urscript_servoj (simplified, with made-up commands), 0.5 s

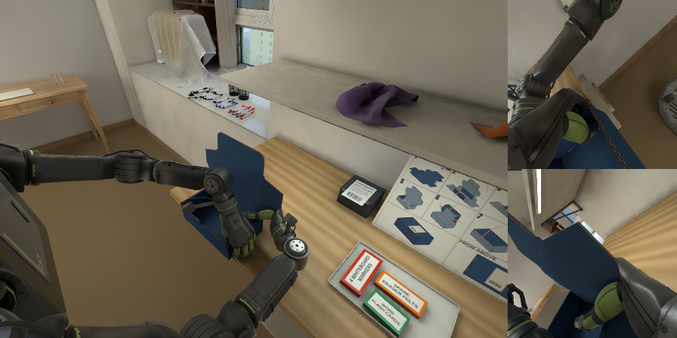R joints 41 16 -25 51 116 -64 -4, 585 -54 963, -32 95 -6, 95 32 0, 96, tips 15 -8 123, 21 106 124, 4 106 125, -13 107 121, -28 104 102. L joints 63 3 -71 70 77 -70 -36, 461 -118 891, 1 10 -99, 8 99 10, 4, tips 15 -38 123, 23 -58 125, 5 -56 123, -13 -61 120, -28 -57 109. Torso joints 457. Base. Camera 229 -463 1518, 53 59 -61, 75 -66 1
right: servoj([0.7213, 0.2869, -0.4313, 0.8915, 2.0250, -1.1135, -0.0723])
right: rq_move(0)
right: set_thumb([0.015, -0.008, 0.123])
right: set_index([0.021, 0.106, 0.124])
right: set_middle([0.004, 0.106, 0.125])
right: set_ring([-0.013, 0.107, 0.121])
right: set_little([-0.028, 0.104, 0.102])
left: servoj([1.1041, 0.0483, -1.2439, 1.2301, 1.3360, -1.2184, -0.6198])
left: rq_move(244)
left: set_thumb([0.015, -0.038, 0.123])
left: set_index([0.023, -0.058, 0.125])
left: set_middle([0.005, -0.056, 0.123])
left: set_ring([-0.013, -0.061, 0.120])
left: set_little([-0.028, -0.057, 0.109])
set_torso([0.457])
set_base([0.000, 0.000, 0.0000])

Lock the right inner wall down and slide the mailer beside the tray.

right: servoj([0.7257, 0.2876, -0.4342, 0.8882, 2.0233, -1.1172, -0.0711])
right: set_thumb([0.015, -0.008, 0.124])
right: set_index([0.021, 0.105, 0.124])
right: set_little([-0.028, 0.105, 0.102])
left: servoj([1.0548, 0.0953, -1.2037, 1.2707, 1.3655, -1.1639, -0.6744])
left: rq_move(254)
left: set_thumb([0.018, -0.062, 0.113])
left: set_index([0.020, -0.042, 0.119])
left: set_middle([0.005, -0.051, 0.121])
left: set_little([-0.027, -0.057, 0.109])
set_base([0.000, 0.000, -0.0001])
